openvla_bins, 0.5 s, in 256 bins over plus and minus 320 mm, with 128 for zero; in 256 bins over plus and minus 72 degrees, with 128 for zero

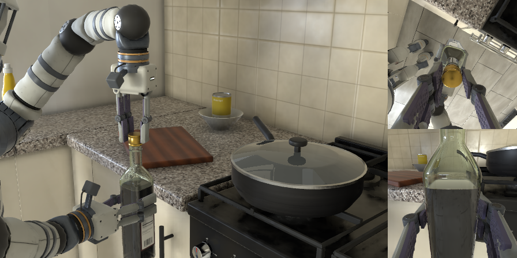R -124 159 1014, 65 -21 73, 76 19 -62, 61. L -124 8 967, -1 96 28, 92 12 -37, 31. Camera 449, 1 -96 -28

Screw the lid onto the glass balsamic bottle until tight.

128 128 128 128 128 128 107 128 132 129 128 135 129 2
